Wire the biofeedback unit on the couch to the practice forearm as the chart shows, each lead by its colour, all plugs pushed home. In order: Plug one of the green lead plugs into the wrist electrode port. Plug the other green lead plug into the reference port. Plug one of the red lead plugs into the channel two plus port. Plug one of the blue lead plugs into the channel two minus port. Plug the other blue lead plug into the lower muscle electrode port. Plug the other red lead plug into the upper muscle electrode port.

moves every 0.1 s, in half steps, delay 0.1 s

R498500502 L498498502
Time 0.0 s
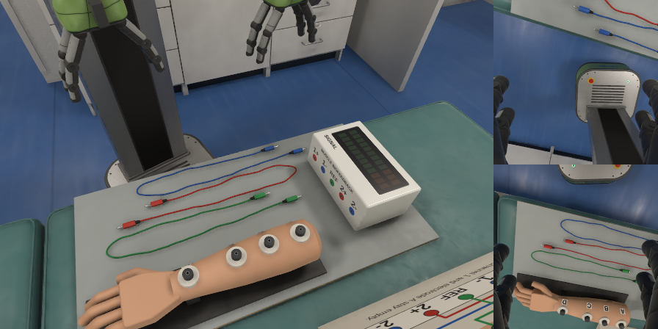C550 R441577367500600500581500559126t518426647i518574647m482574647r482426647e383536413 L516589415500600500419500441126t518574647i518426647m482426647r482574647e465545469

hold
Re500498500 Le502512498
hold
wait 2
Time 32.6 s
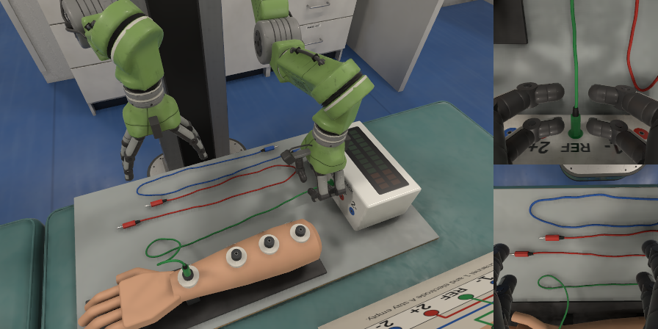C550 R453617351500600500593500538126t518426647i518574647m482574647r482426647e416576414 L533634353499600500470500595020t518518631i518482631m482482631r482518631e514592424

R421488429 L438456498500538500500
R419488427 L420476501500540500500
R419488427e502496446 L412488503502540500500
R423488431 L410492502502540500500
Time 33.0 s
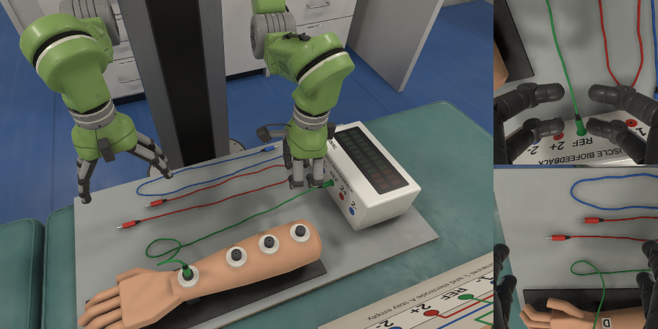C550 R437615336501600501593499538126t518426647i518574647m482574647r482426647e418575405 L520626352500600499496501600020t518518631i518482631m482482631r482518631e509589424

R432490437 L410496502500540500500
R452492456 L410496502500540500500
R477494481 L410498504500540502500
R494496498 L410498504500540502500
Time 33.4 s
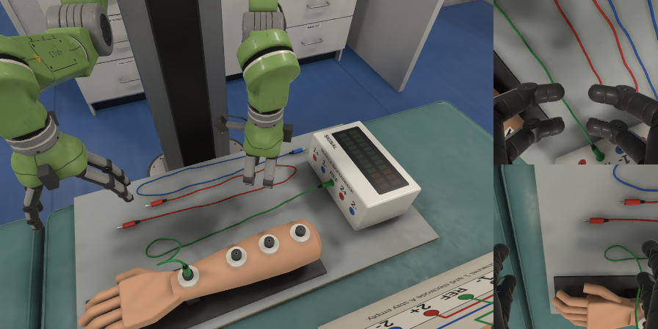C550 R425613324501600501593499538126t518426647i518574647m482574647r482426647e417573397 L501625352501600500525500597020t518518631i518482631m482482631r482518631e504588424

L410500504500540502500
L412504503500540502500
L414508503500540500500
L416514503500540500500
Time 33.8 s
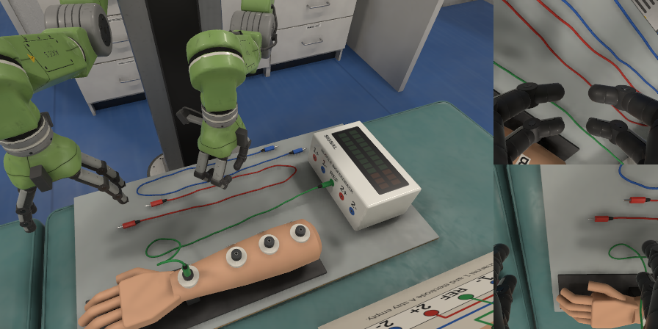C550 R425613324500600500593500538126t518426647i518574647m482574647r482426647e417573397 L482626352500600500552500585020t518518631i518482631m482482631r482518631e498588422

L418520503500540502500
L422528503500538502500
L424538503500538502500
L430544503498538502500
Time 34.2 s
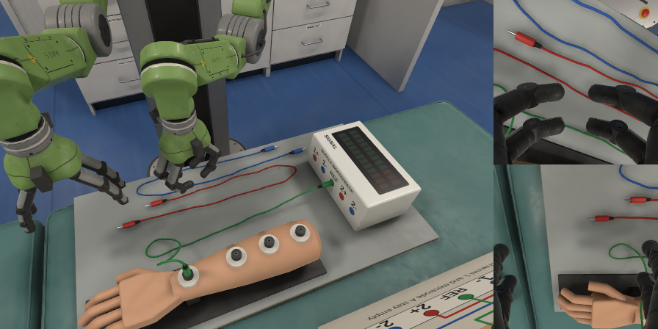C550 R425613324500600500593500538126t518426647i518574647m482574647r482426647e417573397 L465631352501600501574499567020t518518631i518482631m482482631r482518631e491590420

L440544504498534502500
L458532502498542502500
L482516501498556502500
L498502502498574502500
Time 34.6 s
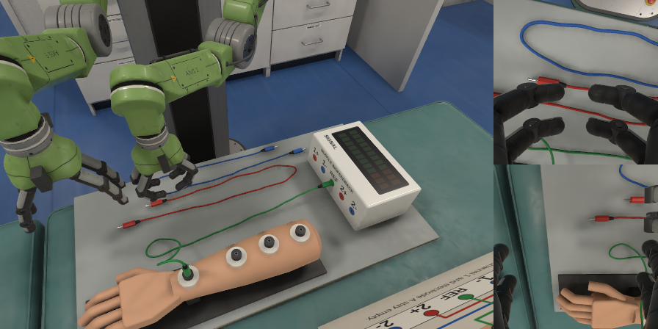C550 R425613324500600500593500538126t518426647i518574647m482574647r482426647e417573397 L454639351500600500591499542020t518518631i518482631m482482631r482518631e488592419

L502498504500592500500
L502498502500602500500
L502500502500604500500
L502498500500606500500
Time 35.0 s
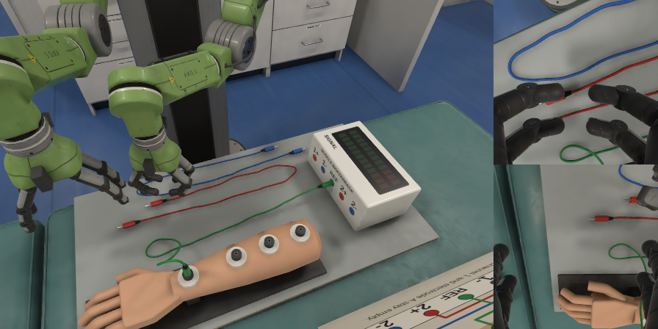C550 R425613324500600500593500538126t518426647i518574647m482574647r482426647e417573397 L454640352500600500598500478020t518518631i518482631m482482631r482518631e488592419

L500498502500606500500
L500498502498598500500
L500498502498586500500
L502498502500562500500
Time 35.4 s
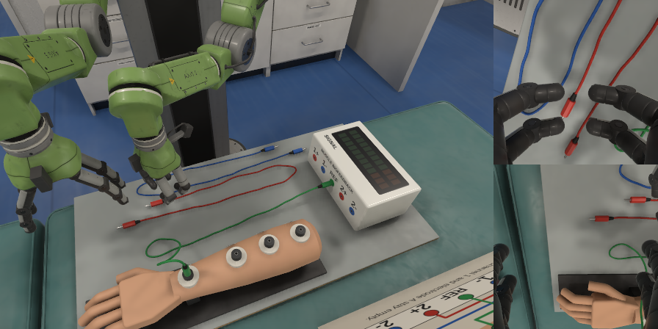C550 R425613324500600500593500538126t518426647i518574647m482574647r482426647e417573397 L454640351500600500558500419020t518518631i518482631m482482631r482518631e488593419

L502500502500530500500
hold
L500498502500500500500
hold
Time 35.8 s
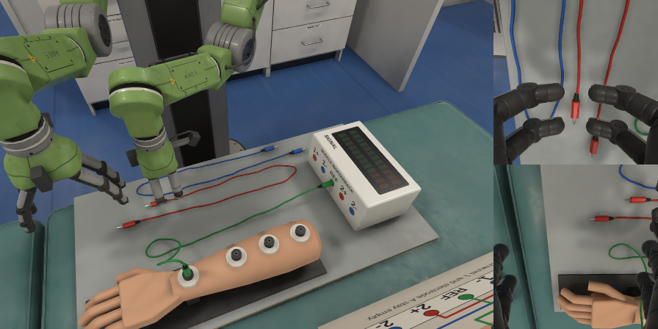C550 R425613324500600500593500538126t518426647i518574647m482574647r482426647e417573397 L454640351500600500541500409020t518518631i518482631m482482631r482518631e488593419

hold
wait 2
R504498504 L504500504
hold
hold
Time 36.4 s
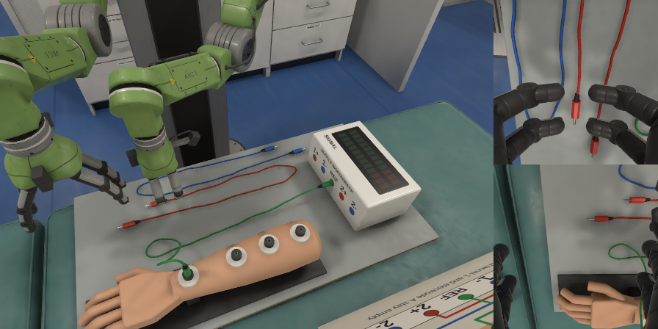C550 R425613324500600500593500538126t518426647i518574647m482574647r482426647e417573397 L454640352500600500541500409020t518518631i518482631m482482631r482518631e488593419

L502498502
hold
L502500502500502500500
L500512498500512500500
L500526496500522500500
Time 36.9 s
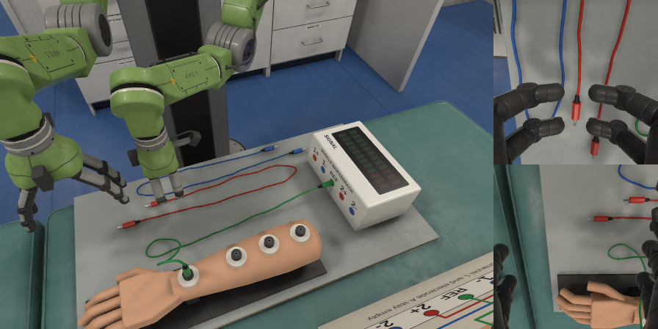C550 R425613324500600500593500538126t518426647i518574647m482574647r482426647e417573397 L454641351500600500538500407020t518518631i518482631m482482631r482518631e488593419

L500540494500524500500
L500546494498520500500
L502540498498512502500
L502528502498506502500
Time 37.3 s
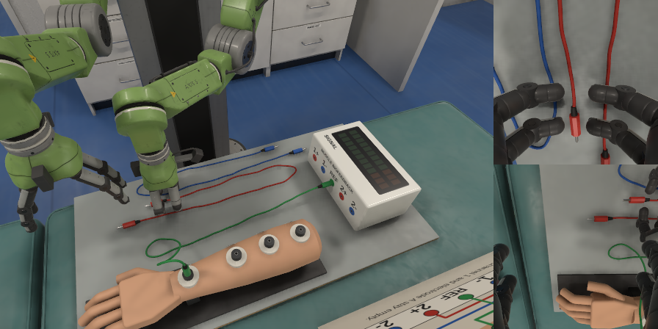C550 R425613324500600500593500538126t518426647i518574647m482574647r482426647e417573397 L454649350500600500524500403020t518518631i518482631m482482631r482518631e488595418

L500516502
hold
R500498502
hold
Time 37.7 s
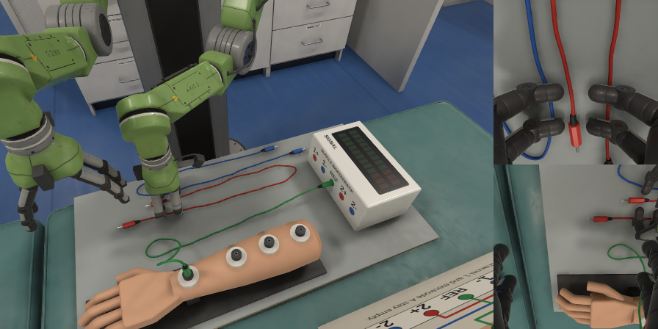C550 R425613324500600500593500538126t518426647i518574647m482574647r482426647e417573397 L454651350500600500523500403020t518518631i518482630m482482630r482518631e488595419

Lt500498500i500503500m500502501r500497500
Lt500496500i500505500m500504501r500495500
hold
L502502504t500496500i500505500m500505500r500495500
Lt500497500i500505500m500505500r500495500
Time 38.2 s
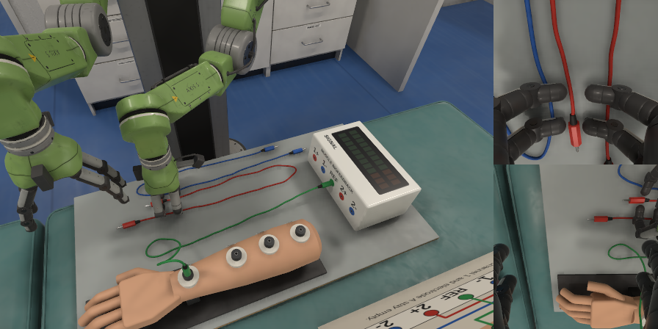C550 R425613324500600500593500538126t518426647i518574647m482574647r482426647e417573397 L454651350500600500523500403013t518514631i518485631m482484631r482514631e488595419

Lt500497500i500505500m500505500r500495500
Lt500497500i500505500m500505500r500495500
Lt500496500i500505500m500501500r500501500
Lt500496500i500505500r500501500
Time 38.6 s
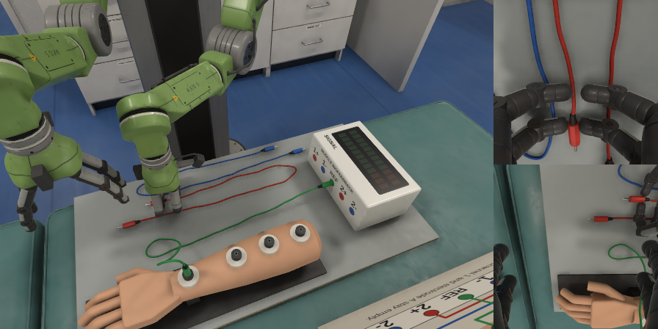C550 R425613324500600500593500538126t518426647i518574647m482574647r482426647e417573397 L454651350499600500523500403004t518510631i518490631m482485631r482510631e488595419

Lt500496500i500505500m500501499
Lt500496500i500505500
Lt500496500i500505500
Lt500496500i500506500
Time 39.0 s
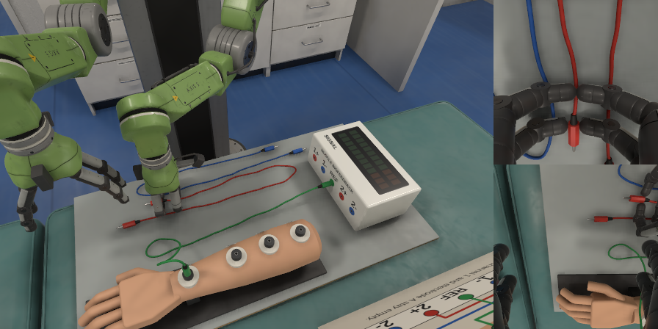C550 R425613324500600500593500538126t518426647i518574647m482574647r482426647e417573397 L454651350500600500524500403000t518507631i518493632m482485631r482512631e488595419

L502504502t500495499
Lt500499498i500503498r500499499
Lt500492493i500514490m500513493r500487492
Lt500485487i500524481m500523485r500477484
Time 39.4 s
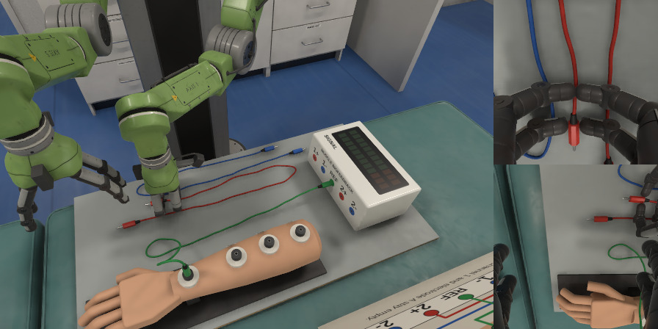C550 R425613324500600500593500538126t518426647i518574647m482574647r482426647e417573397 L454651350500600500524500403000t518506631i518493631m482486630r482510630e488595419

Lt500480483i500530474m500529478r500472477
L502500502m500527480r500473479
L502490502t501481484
L502474502i500529476
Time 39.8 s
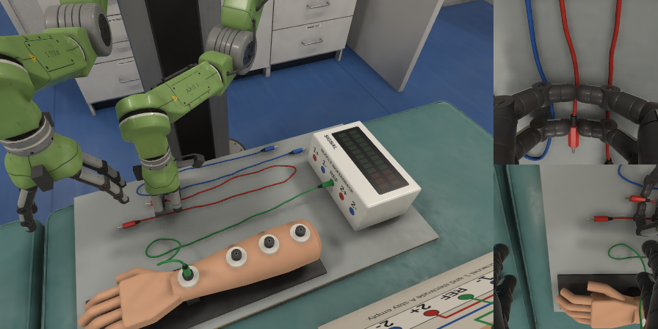C550 R425613324500600500593500538126t518426647i518574647m482574647r482426647e417573397 L454651350500600500524500403000t518506630i518494630m482488629r482509629e488595419

L500458502
L500452502
L500466502
hold
